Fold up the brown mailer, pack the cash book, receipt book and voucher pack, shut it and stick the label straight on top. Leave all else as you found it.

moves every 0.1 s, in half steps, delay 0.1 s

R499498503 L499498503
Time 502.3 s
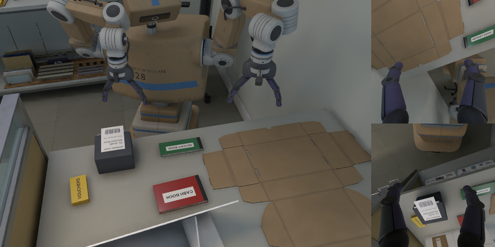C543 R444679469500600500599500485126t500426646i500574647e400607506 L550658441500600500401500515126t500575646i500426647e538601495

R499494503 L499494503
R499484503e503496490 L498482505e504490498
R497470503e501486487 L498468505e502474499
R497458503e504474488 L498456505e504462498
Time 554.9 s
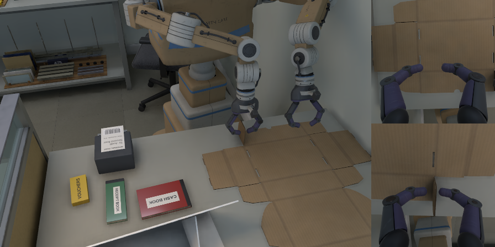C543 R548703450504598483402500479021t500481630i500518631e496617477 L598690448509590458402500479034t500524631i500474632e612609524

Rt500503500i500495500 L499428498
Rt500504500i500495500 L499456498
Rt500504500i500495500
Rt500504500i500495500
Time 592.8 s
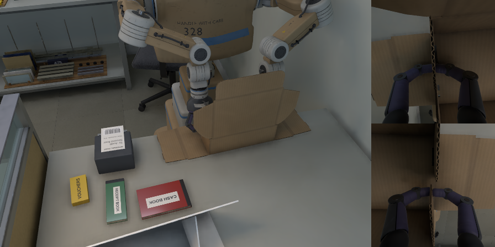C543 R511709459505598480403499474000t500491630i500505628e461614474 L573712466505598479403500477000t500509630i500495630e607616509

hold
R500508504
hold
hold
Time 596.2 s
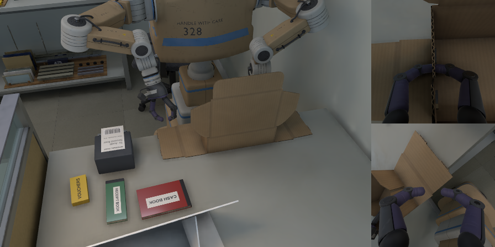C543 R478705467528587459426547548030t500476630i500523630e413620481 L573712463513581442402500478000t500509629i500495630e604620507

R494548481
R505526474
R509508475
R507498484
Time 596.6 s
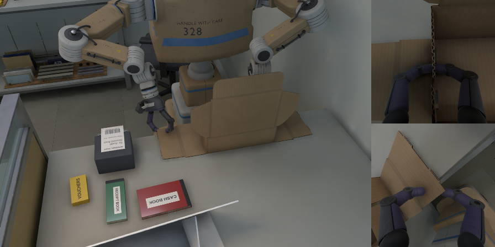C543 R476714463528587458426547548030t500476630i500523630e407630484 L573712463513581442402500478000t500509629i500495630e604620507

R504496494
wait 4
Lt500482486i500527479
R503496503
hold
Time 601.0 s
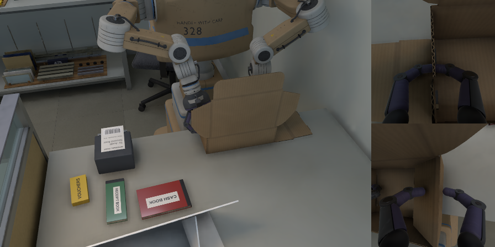C543 R516700450528587461405521479036t500476629i500529634e444617472 L573712463513580442402500478000t500509629i500495630e604620507

R503536471469504530500i500494497
R501522482480502519500i500494497
Ri500497498
Rt500502500
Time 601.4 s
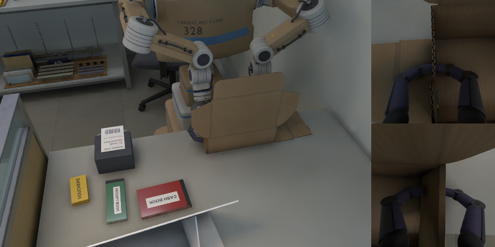C543 R517706444512583446402500478032t500476631i500524631e463619474 L573712463513580442402500479000t500509629i500495630e604620507

Rt500500499i500498499
R498498501498500501500t500503498i500492497
R496500500496500500500t500510495i500483492
R493502499493500499500t500517491i500475485
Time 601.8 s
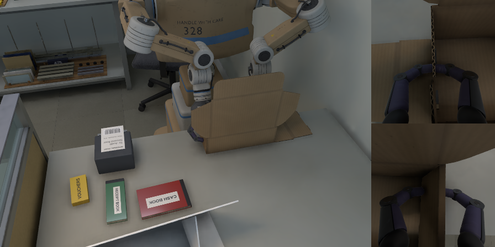C543 R516706444512583445402500478029t500476630i500521630e464619474 L573712463513580442402500479000t500509629i500495630e604619507

R496502500492500497500i500477486
R496500500490500497500t500513493i500478487
R496500500491500499500t500514492i500478486 Lt500483488i500527476
R495500498491500499500t500518491i500474484
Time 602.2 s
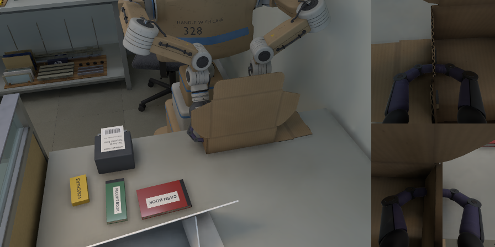C543 R515707443514579440402501478019t500480628i500516628e464620474 L573712463513580442402500479000t500509629i500495630e604620507

R492500497491500499500
R492500497491500499500
R495500498
R497498499t500517491i500475484
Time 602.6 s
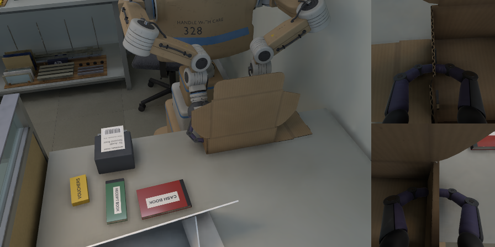C543 R514707443515576436402501478010t500485627i500512628e464621474 L573712463513580442402500479000t500509629i500495630e604620507

R501496502
R501492502t500514493i500477485
Rt500516491i500476483
hold
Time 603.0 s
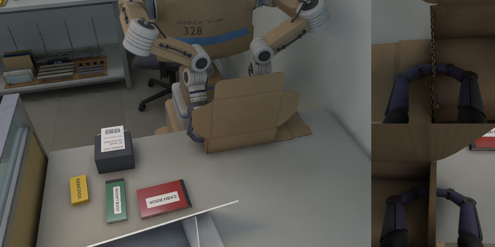C543 R514706443514575436402500478004t500488628i500509629e464621474 L573712463513580442402500478000t500509629i500495630e604620507

Rt500517490i500474481
hold
hold
hold
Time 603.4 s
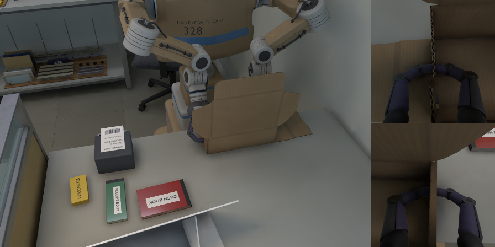C543 R514706443514575436402500478004t500489629i500510630e464620474 L573712463513580442402500478000t500509629i500495630e604620507

R501504502t500516488i500474478
R501510502
R499514503
R499520503
R499526503i500474480
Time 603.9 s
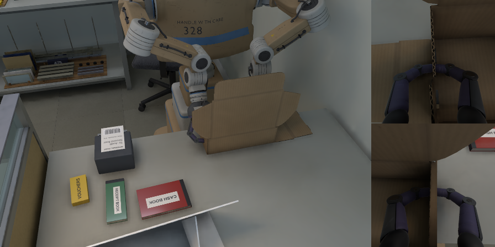C543 R514706442514575435402500478004t500489629i500510629e464621474 L573712463513580442402500478000t500509629i500495630e604620507

R499528503
R498526505
R498524505
hold
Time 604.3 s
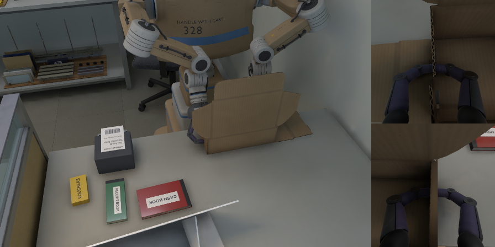C543 R514708442515574435402500478005t500489627i500511628e464622474 L573712463513580442402500478000t500509629i500495630e604620507

hold
R498506505
R498494505
R499490503
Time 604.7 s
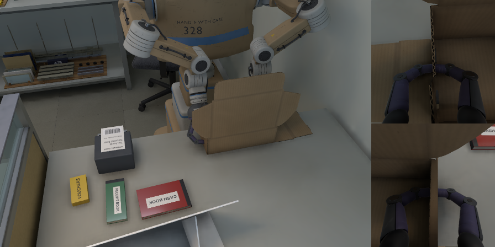C543 R514708442514575436402500478004t500489628i500510628e464622474 L573712463513580442402500478000t500509629i500495630e604620507

R499486503
hold
R499492503
Lt500483489i500528475
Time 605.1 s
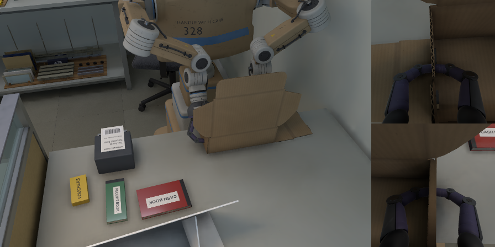C543 R514706442514575436402500478004t500489629i500509629e464621474 L573712463513580442402500478000t500509629i500495630e604620507

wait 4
R498496501
hold
hold
R496498502
hold
hold
R498504501
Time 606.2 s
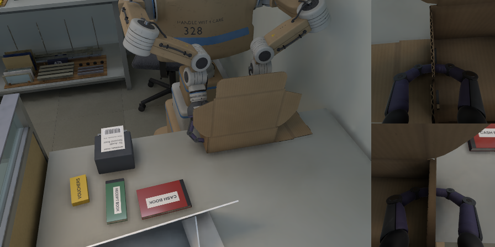C543 R514706443514575436402500478004t500489629i500509629e464621474 L573712463513580442402500478000t500509629i500495630e604619507

R498510501
R498512501
R498512501t500516489i500476482
R499516503t500513492i500480486
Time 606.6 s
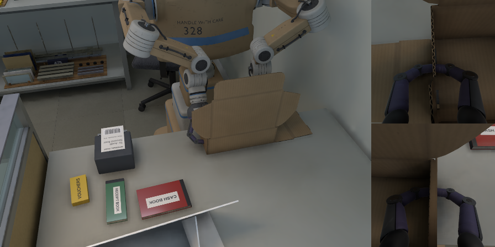C543 R514708442514575435402500478004t500489629i500509629e464622474 L573712463513580442402500478000t500509629i500495630e604619507

R499522503t500515490i500477484
Rt500516490i500475482
R497520503t500516489i500474481
hold
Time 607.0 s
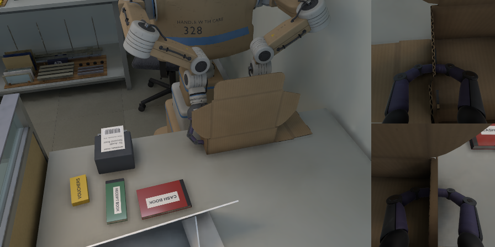C543 R514709442515575435402500478005t500489628i500510629e464623474 L573712463513580442402500479000t500509629i500495630e604620507

Li500528473
R497512503
R497504503 L498500501
R497496503 L499494503
R497494503
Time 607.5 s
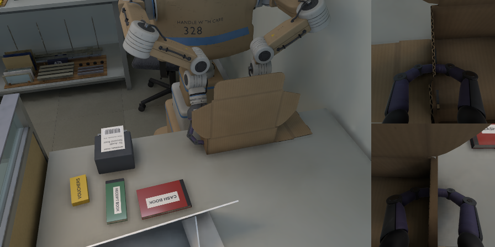C543 R514709442514575436402500478004t500489628i500510629e464623473 L573712463513580442402500479000t500509629i500495630e604620507

hold
hold
L499496503
hold
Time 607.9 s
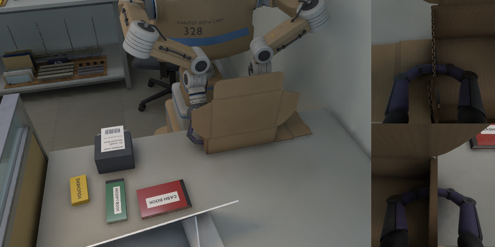C543 R514708442514575436402500478004t500489629i500510629e464622473 L573711463513580442402500479000t500509630i500495631e604619507

hold
R502498504 L498496501
Rt500514491i500478484
Rt500510494i500482489
Rt500507496i500487493
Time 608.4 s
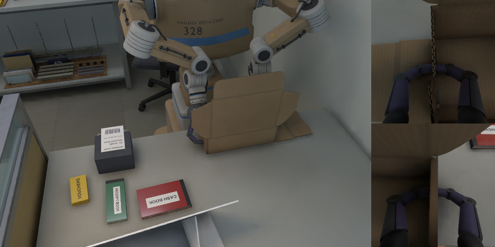C543 R514708442514575436402500478004t500489629i500510629e464622474 L573711463513580441402500479000t500509630i500495631e604619507

hold
Rt500508495i500486491
Rt500511493i500482488 B500496500
Rt500513492i500479486 B500486499
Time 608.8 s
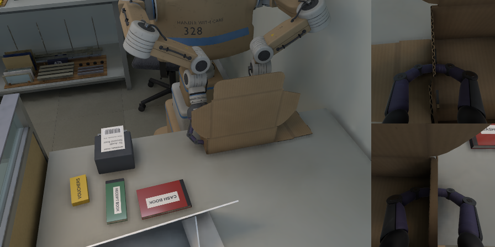C543 R514708442514575436402500478004t500489629i500510630e464622474 L573711463513580441402500479000t500509630i500495631e604619507

Rt500512492i500480486 B499471499
Rt500508495i500485491 B499457499
Rt500507496i500487492 B499448499
Rt500508495i500485491 B499443499
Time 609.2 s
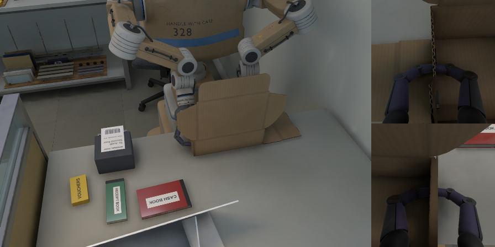C543 R500708440514575436402500479004t500489629i500510630e452622471 L559711460513580441402500479000t500509630i500495631e592619505

B499443498
R502498504t500507496i500487492 B499449498
B499459499
Rt500509495i500484490 B500474499
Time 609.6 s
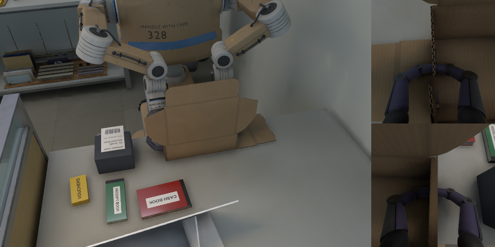C543 R477708435514575436402500479004t500489629i500510630e429622467 L536711455513580441402500479000t500509630i500495631e570619500

Rt500508495i500485491 B500488499
Rt500507496i500487492 L505498502
hold
hold
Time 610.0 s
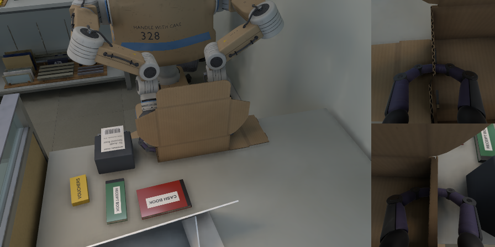C543 R473708434514575436402500479004t500489629i500510630e423622465 L532711454512580441402500479000t500509630i500495631e564619498

L496496502500500500500
R499502503 Lt500490494i500519485
R501512502 L501496502t500498499i500504498
R501518502t500508496i500486492 L501494502t500502500i500499500
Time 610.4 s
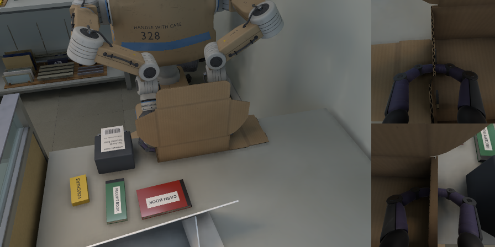C543 R472709434514575435402500479004t500489628i500510629e423623465 L531711454512580442402500479000t500509630i500495631e563619498

R500518504t500509495i500483490 Lt500504500i500496500
Rt500511493i500480488 L499486507t500508499i500490499
Rt500513492i500478486 L496464521500496504500t500516501i500481499
Rt500515491i500475483 L493440535501492508500t500510501i500486500
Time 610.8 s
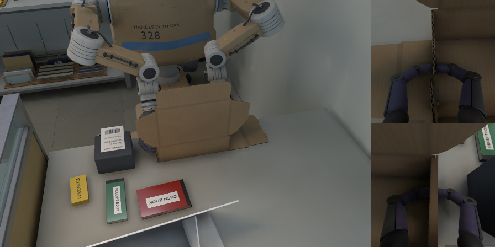C543 R472709434514576436402500479004t500489628i500510629e422623465 L531709455512580441402500479012t500516630i500488630e564618498

Rt500516490i500473481 L496422547502488510500e502432514
Rt500516489 L508422557503480518500t500499499e511416526
L529438561504468531500t500499499e549432540
L552464563507456543500e594466555
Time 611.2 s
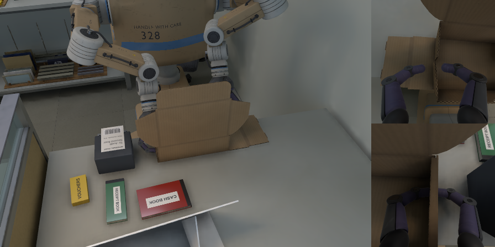C543 R472709434514576436402500479004t500489628i500510629e422623465 L532694465509582443406488468030t500524630i500477631e565605501

L570494564509446553500e640516572
L580518564509442559500
L580538558508446555500
L572554550507456543500
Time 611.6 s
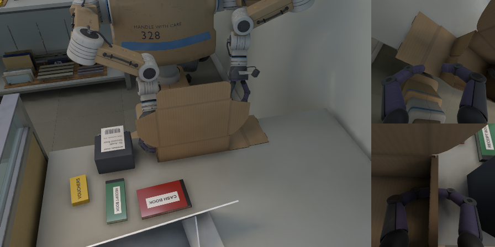C543 R472709434514576436402500479004t500489628i500510629e422623465 L549696480495586450441457432030t500523630i500477631e599610523

L555570534505478522500
L539574516
L523562497
L512542482
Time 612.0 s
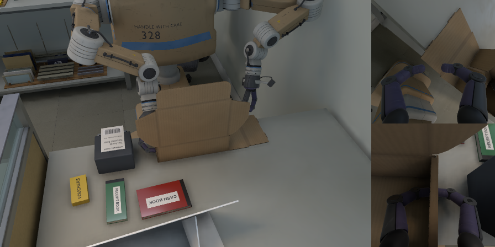C543 R473709434514576436402500479004t500489628i500511629e422623465 L558709484492587451452453426030t500523630i500477631e609623537

L506520474
L502506473
hold
hold
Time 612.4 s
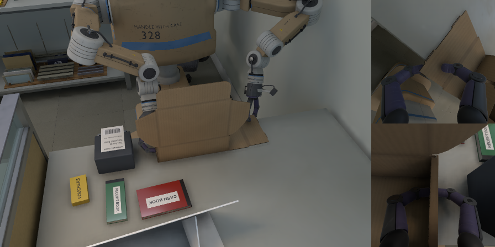C543 R473709434514576436402500479004t500489628i500511629e422623465 L559714479492587451452453426030t500523630i500477631e609628536

hold
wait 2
L497498499
hold
hold
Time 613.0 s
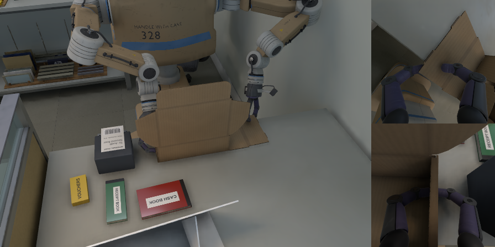C543 R473709434514576436402500479004t500489628i500511629e422623465 L559714479492587451452453426030t500523630i500477631e609628536

hold
L497482499
L497468497e500474494
L495456493501504497500
L494448490502512495500
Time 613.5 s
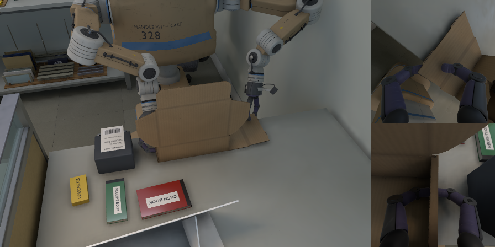C543 R473709434514576436402500479004t500489628i500511629e422623465 L559711478491587451452453426030t500523630i500477631e609625536

L485436485504522490500i500501500
L477432481505530485500
L465428478504538483500
L455428475505542485500
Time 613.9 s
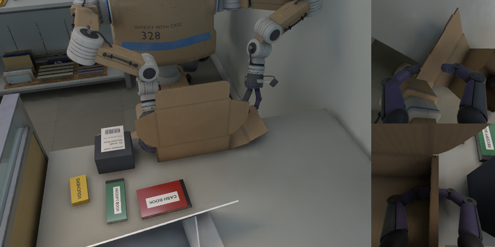C543 R472709434514576436402500479004t500489628i500510629e422623465 L556699475490588454438458433031t500523630i500476631e607616532

L445430471504544488500i500502499
L435432468503544490500e456448462
L426442468499542492500e451454460
L419452466495540493500i500503499
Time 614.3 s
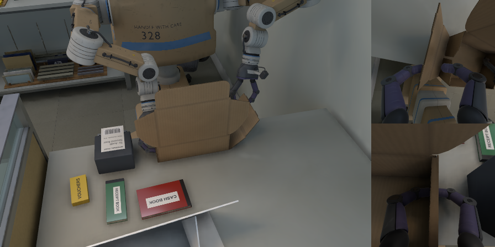C543 R472709434514576436402500479004t500489628i500511629e422623465 L545685470485590460417466456031t500523630i500476631e599605525

L417466467494534496500
L417476467494524500500
L427492469493512509500
L440506475492504518500
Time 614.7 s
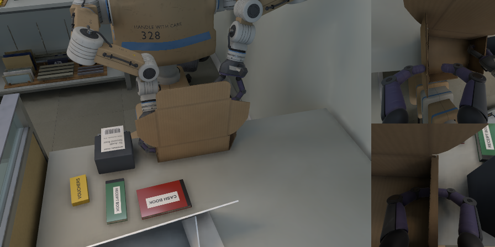C543 R473709434514576436402500479004t500489628i500510629e422623465 L529677462478589461408468478030t500523630i500477630e588600516

L457518479493500525500
L470522484492500529500
L481526486494500528500
L492526490495500524500i500499501
